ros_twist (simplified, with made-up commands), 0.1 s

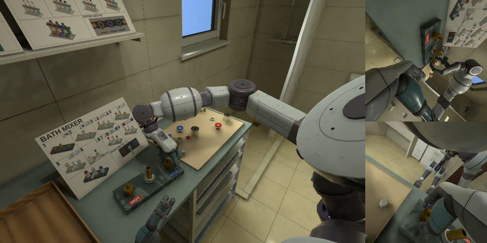R 700 -18 871, 0 2 -100, -100 -2 0, 44, tips 21 26 154, 34 90 155, 9 90 154. L 503 178 972, 7 -85 52, -45 44 78, 119, tips 21 14 152, 30 -130 154, 6 -130 154. Base. Camera 236 388 1504, 56 -61 -56, -75 -67 -1

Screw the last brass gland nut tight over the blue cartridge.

right_twist: {linear: {x: 0.000, y: 0.000, z: 0.000}, angular: {x: 0.02, y: -0.02, z: 0.28}}
right_gripper: {position: 0.043}
right_thumb: {thumb_x: 0.000, thumb_y: 0.000, thumb_z: 0.000}
right_index: {index_x: 0.000, index_y: 0.000, index_z: 0.000}
right_middle: {middle_x: 0.000, middle_y: 0.000, middle_z: 0.000}
left_twist: {linear: {x: 0.000, y: 0.000, z: 0.000}, angular: {x: 0.00, y: 0.00, z: 0.00}}
left_gripper: {position: 0.119}
left_thumb: {thumb_x: 0.000, thumb_y: 0.000, thumb_z: 0.000}
left_index: {index_x: 0.000, index_y: 0.000, index_z: 0.000}
left_middle: {middle_x: 0.000, middle_y: 0.000, middle_z: 0.000}
cmd_vel: {linear: {x: 0.000, y: 0.000}, angular: {z: 0.00}}
